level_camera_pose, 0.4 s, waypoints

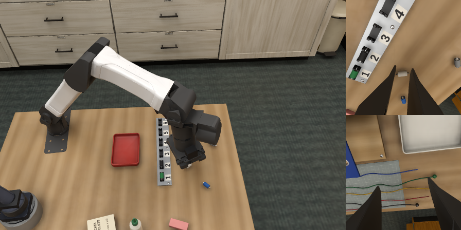R 22 695 119, 3 100 -1, -13 2 99, 75. L 20 773 544, 11 99 2, 91 -11 41, 24. Camera 822, 0 75 66, 100 1 0
R505674280503600499487502599075 L505693386511599502591489541024

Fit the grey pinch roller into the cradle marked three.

L523693396523597498563487577024
